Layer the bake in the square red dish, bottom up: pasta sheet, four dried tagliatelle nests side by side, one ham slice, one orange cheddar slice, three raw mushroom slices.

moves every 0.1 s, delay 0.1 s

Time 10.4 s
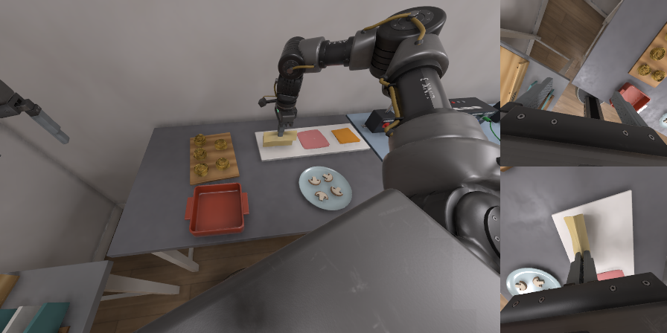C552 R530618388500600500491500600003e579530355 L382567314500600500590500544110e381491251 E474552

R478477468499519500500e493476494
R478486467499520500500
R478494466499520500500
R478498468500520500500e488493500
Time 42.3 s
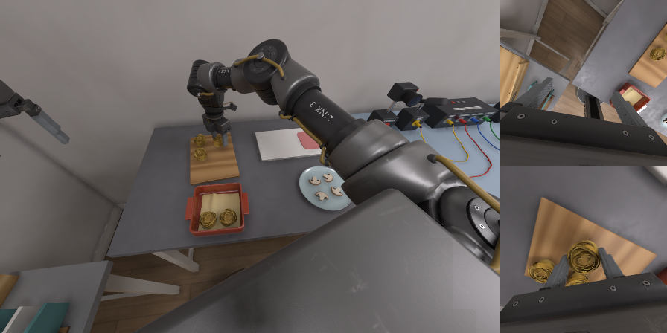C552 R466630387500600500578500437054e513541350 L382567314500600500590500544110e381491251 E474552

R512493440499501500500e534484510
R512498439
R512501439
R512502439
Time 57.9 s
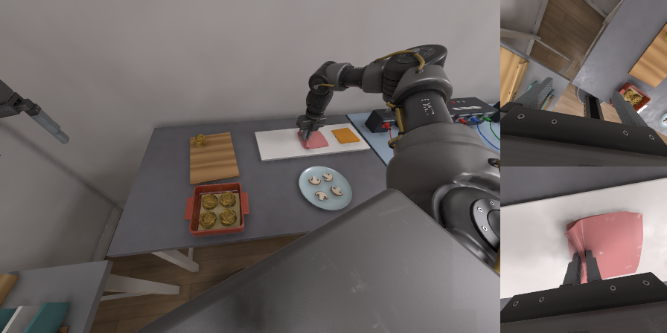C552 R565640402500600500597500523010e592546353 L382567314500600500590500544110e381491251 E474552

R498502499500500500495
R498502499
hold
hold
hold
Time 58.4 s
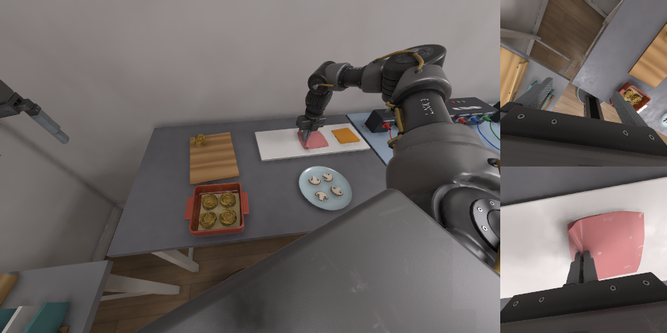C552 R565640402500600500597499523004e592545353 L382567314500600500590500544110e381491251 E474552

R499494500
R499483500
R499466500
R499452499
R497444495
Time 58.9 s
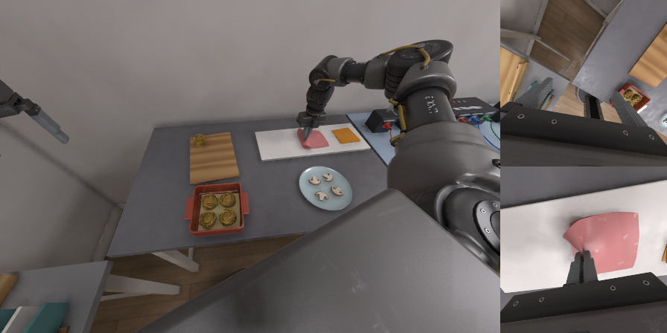C552 R564634402500600500597500523004e593542352 L382567314500600500590500544110e381491251 E474552

R493444491
R483451482e503468491
R474461473500501500500e501465490
R468475464499502500500e500471491
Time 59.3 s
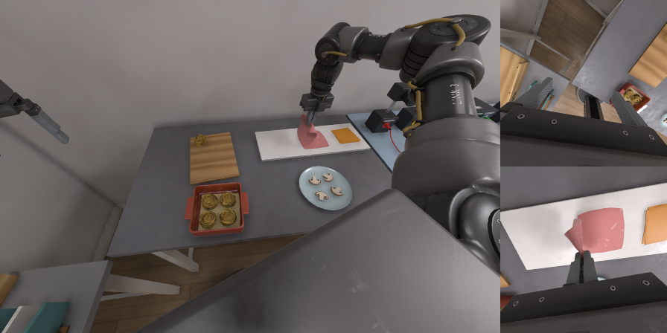C552 R561613399500600501597500523004e595531349 L382567314500600500590500544110e381491251 E474552

R464486458499502500500e499483495
R462494457499502500500e497492499
R461499457e493494501
R462501457499502500500e487487501
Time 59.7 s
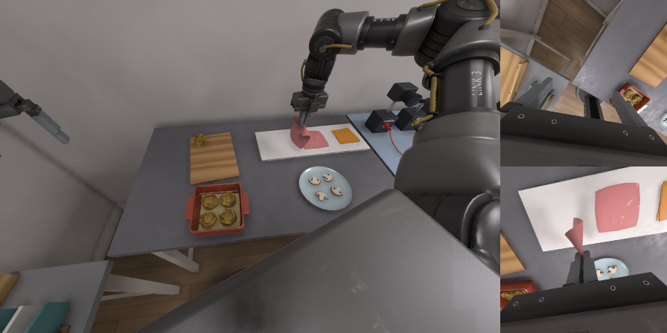C552 R548606383500600501598500520004e595523347 L382567314500600500590500544110e381491251 E474552

R460501456499502501500e480487503
R460500456499502501500e478489505
R460501455499502501500e474492506
R461501456499502500500
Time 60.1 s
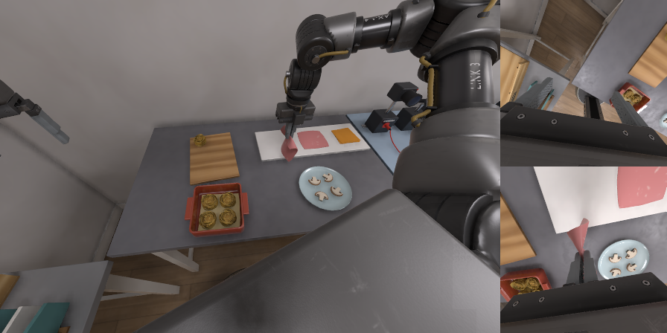C552 R533606366500600501598500518004e588518348 L382567314500600500590500544110e381491251 E474552

R461501457499502500500
R460501457500502500500
R460501456500502501500
R460501456499502501500e453491503
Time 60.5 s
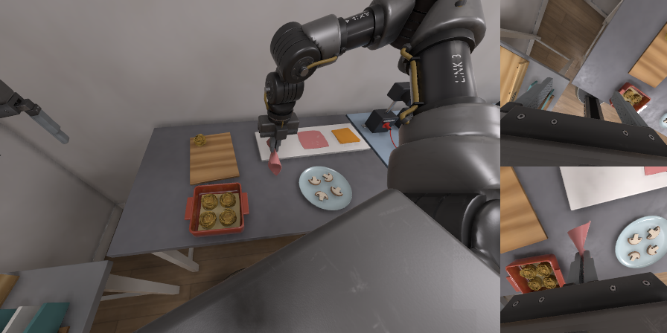C552 R518606349501600501599499515004e574515350 L382567314500600500590500544110e381491251 E474552

R461500456499502500500
R461500456499502500500
R461501456499502500500
R462501458499502501500
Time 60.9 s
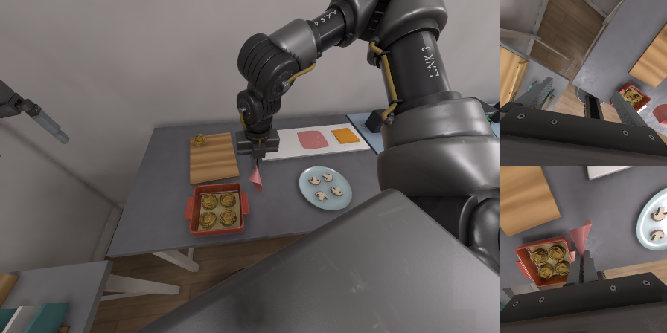C552 R502606332500600501599499513004e554511351 L382567314500600500590500544110e381491251 E474552

R465500460500502501500e448493488
R472500468
R481500477500501500500
R490500488
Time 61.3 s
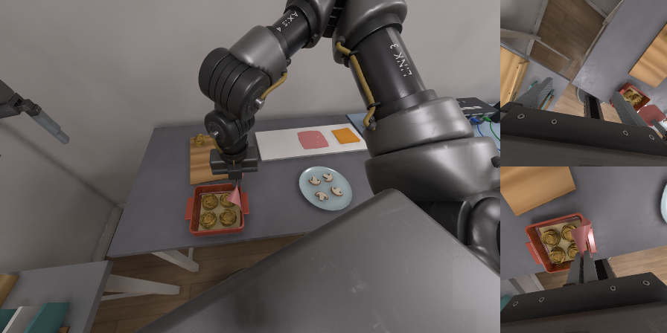C552 R489607316500600501599500510004e534509347 L382567314500600500590500544110e381491251 E474552

hold
hold
hold
hold
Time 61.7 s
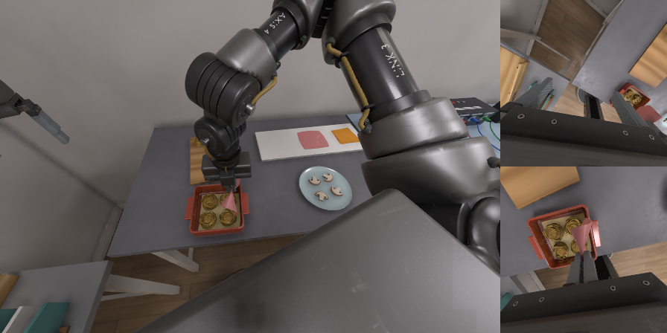C552 R486607313500600500600500510004e530509346 L382567314500600500590500544110e381491251 E474552

hold
hold
hold
hold
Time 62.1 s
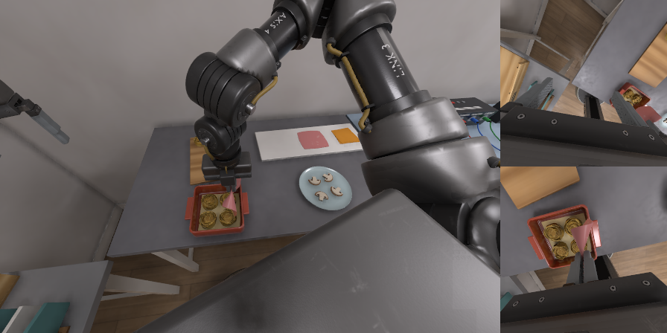C552 R486607313500600500600500510004e530509346 L382567314500600500590500544110e381491251 E474552

hold
hold
hold
hold
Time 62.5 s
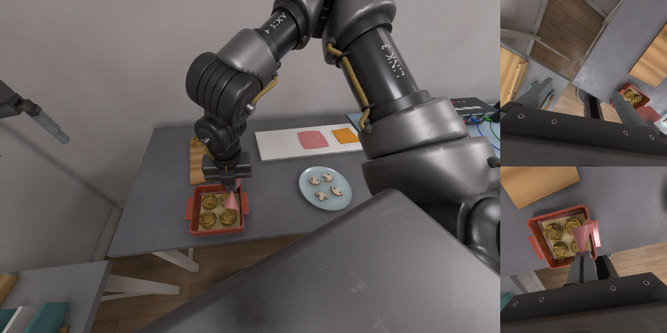C552 R486607313500600500600500510004e530509346 L382567314500600500590500544110e381491251 E474552

hold
hold
hold
hold
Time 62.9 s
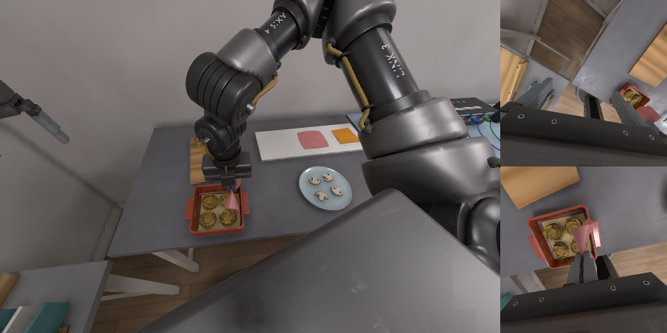C552 R486607313500600500600500510004e530509346 L382567314500600500590500544110e381491251 E474552

hold
hold
hold
R500501500
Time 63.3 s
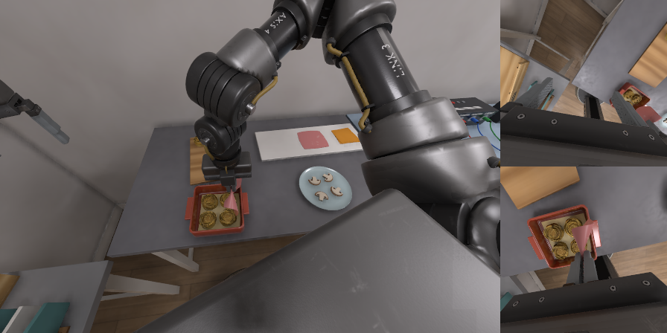C552 R486607313500600500600500510004e530509346 L382567314500600500590500544110e381491251 E474552

R500508500
R499516500
R495525500
R490529500
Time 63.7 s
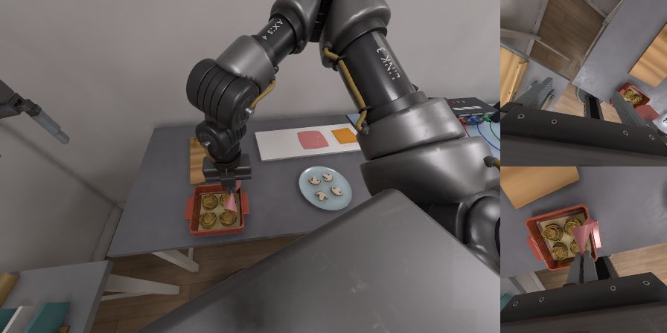C552 R486610313500600500600500510004e529511347 L382567314500600500590500544110e381491251 E474552

R482529499
R475524498
R471522497e471518494
R472521497e473516493
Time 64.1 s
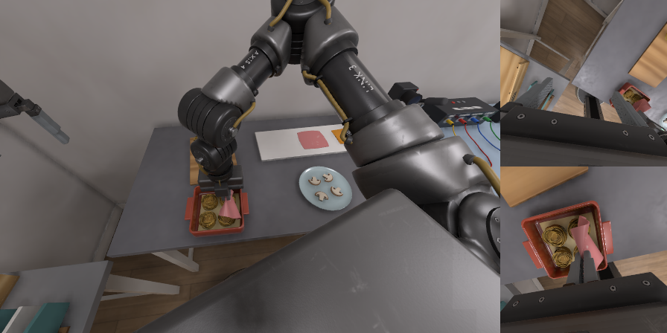C552 R479620313500600500600500510004e520521347 L382567314500600500590500544110e381491251 E474552

R476518497
R482514499
R490508499
R496503500500500500540
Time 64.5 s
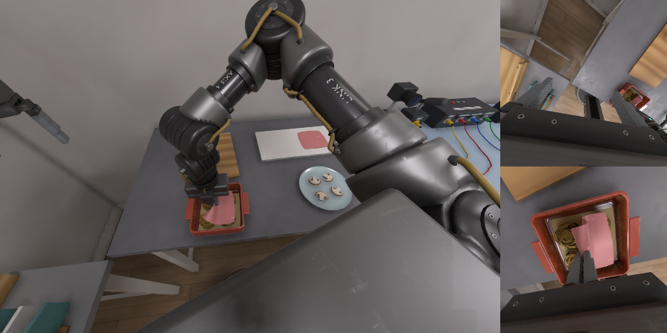C552 R470628312500600500600500510004e511527345 L382567314500600500590500544110e381491251 E474552

R500499500
hold
hold
R500500500
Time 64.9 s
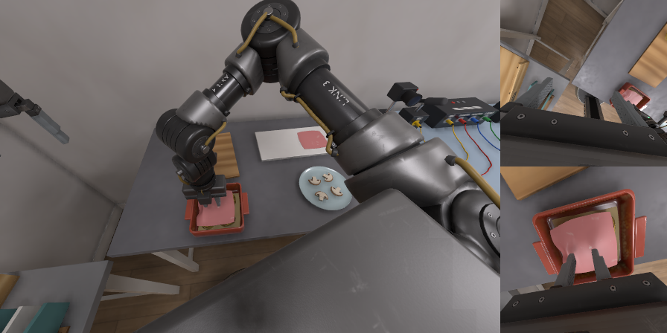C552 R469628312500600500600500510038e510528345 L382567314500600500590500544110e381491251 E474552

hold
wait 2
R504492502500501500500
R510485506500503500503
R524482515500507501500
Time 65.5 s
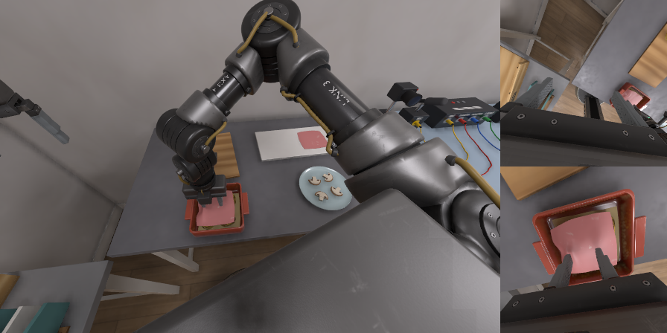C552 R469628312500600500600500509044e510527345 L382567314500600500590500544110e381491251 E474552

R538485523500510500500
R548489529500513500500e554490518
R551494531499514500500e558494516
R551498531499514500500e561496514
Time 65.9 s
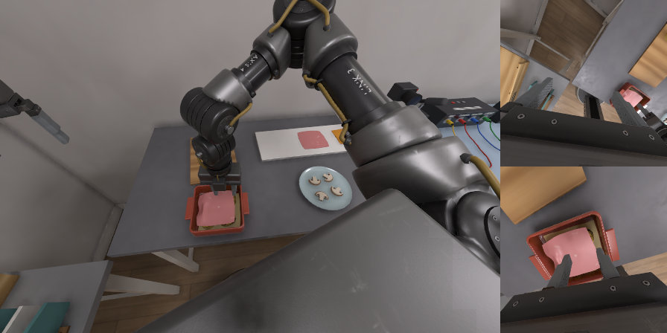C552 R482622320500600500600500497047e526522350 L382567314500600500590500544110e381491251 E474552

R550499531500514500500e561501511
R550500531500514500500e562503507
R550500531500514499500
R551500532500514499500
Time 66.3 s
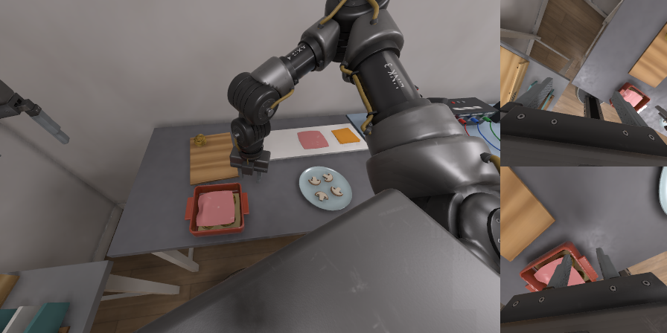C552 R502621333499600500597501477047e551522355 L382567314500600500590500544110e381491251 E474552

R551500531500514499500
R551500531500514500500
R550500531501514500500e558506488
R551500531501514500500e555505484
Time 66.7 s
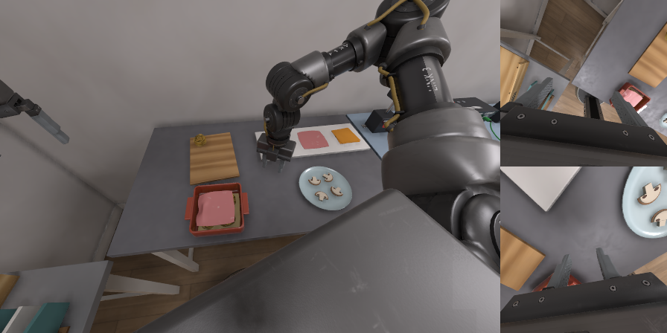C552 R522621345500600499591500459047e576525354 L382567314500600500590500544110e381491251 E474552

R550500531500514499500
R550500531500514499500
R549499531500514500500
R550500531501514500500
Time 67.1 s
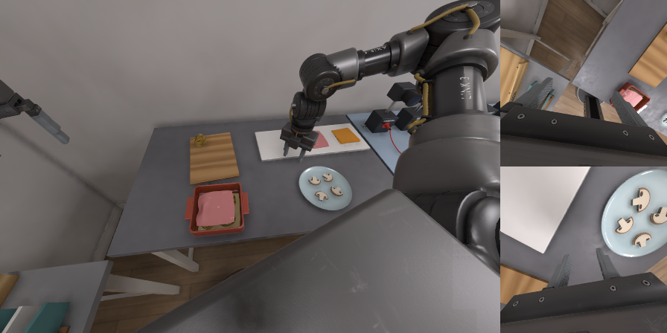C552 R542621358500600500582500442047e597528348 L382567314500600500590500544110e381491251 E474552

R551500531501514499500
R550500531501514499500e526508484
R550499532500514499500e521506486
R550499532500514500500e517506488
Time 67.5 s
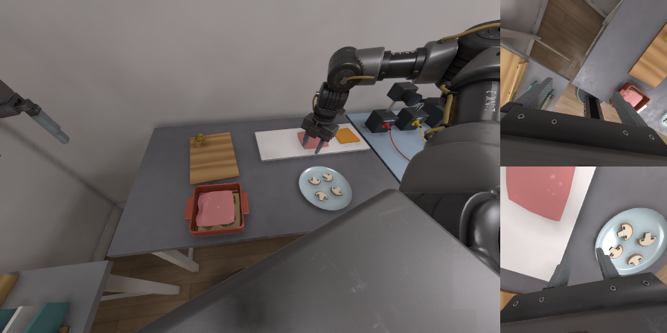C552 R561621370499600500569500428047e611533340 L382567314500600500590500544110e381491251 E474552

R550500532500514499500e513506491
R550500532501514499500e509506494
R550500532501514499500e505505497
R550499532501514499500e500501500
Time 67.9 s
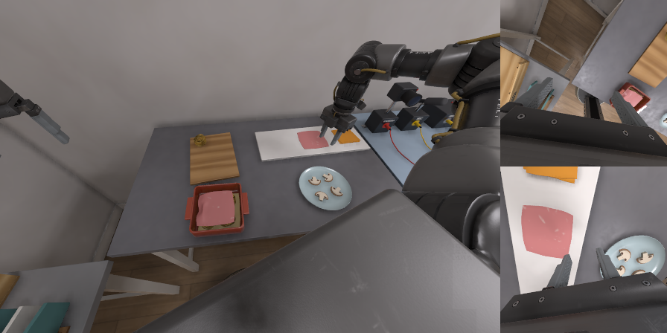C552 R582621382499600499554500416047e617535336 L382567314500600500590500544110e381491251 E474552

R550500532501514499500
R550501533501514499500
R548505532501513499500
R546514530501512499500
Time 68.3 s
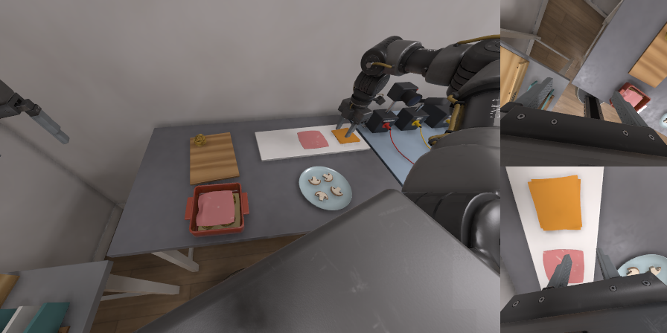C552 R602621395499600500536500407047e615536338 L382567314500600500590500544110e381491251 E474552

R540522527501511499500e472525524
R525525518500507499500
R511524510500504499500
R502515504
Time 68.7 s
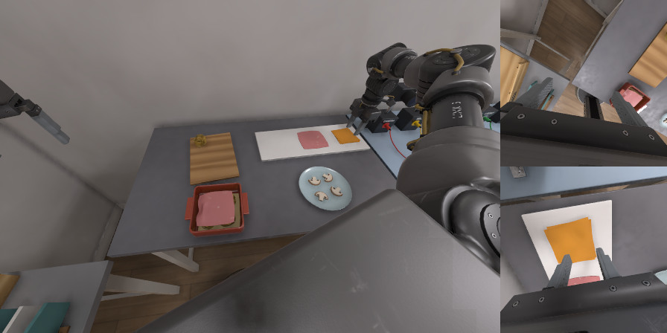C552 R617629404500600499522499402047e606545345 L382567314500600500590500544110e381491251 E474552

hold
hold
hold
hold
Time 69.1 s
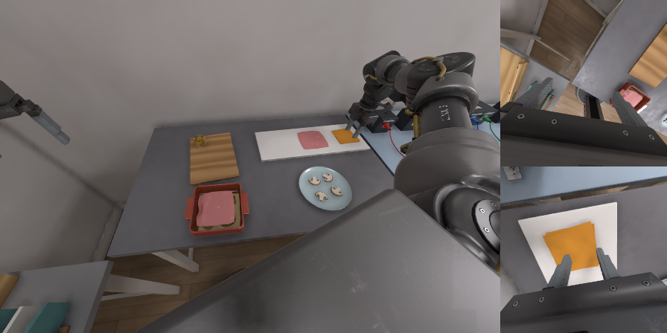C552 R618633405500600500521500402047e605547347 L382567314500600500590500544110e381492251 E474552

R499506501
R499511501
R500515501501499501500
R500516500e501514500
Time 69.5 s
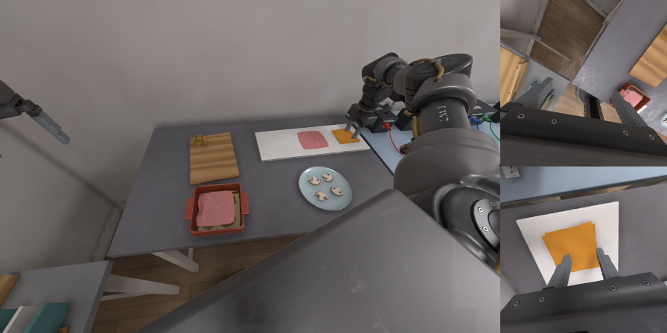C552 R618635405500600500521500402047e604548347 L382567314500600500590500544110e381492251 E474552

R500514500500500500500e498513502
R500511500
hold
R500501500500500500497
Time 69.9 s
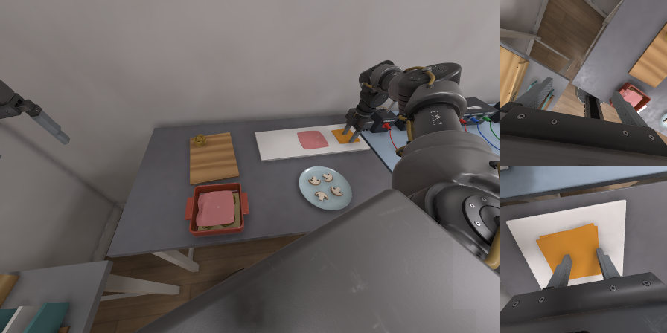C552 R618640406500600500522500402047e603552348 L382567314500600500590500544110e381491251 E474552

hold
hold
hold
hold
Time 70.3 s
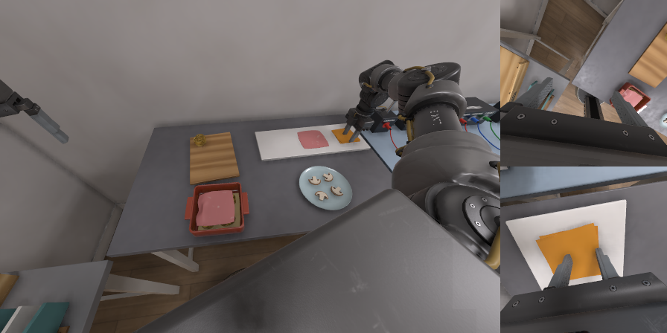C552 R618640406500600500522500402044e604552348 L382567314500600500590500544110e381491251 E474552

hold
R500502499500500500495
R500502498500500500490
hold
R500502499500500500490
